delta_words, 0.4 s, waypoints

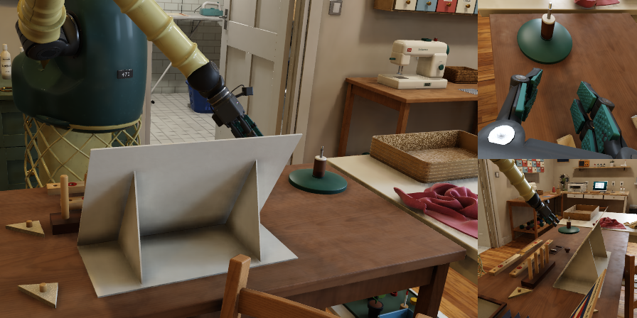R 78 446 1400, 66 75 -5, -7 0 -100, 56. Camera 567, 3 33 94, 100 -8 0

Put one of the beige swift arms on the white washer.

R left 157 down 22 near 39 tipaway 1 ccw 19 tipright 5
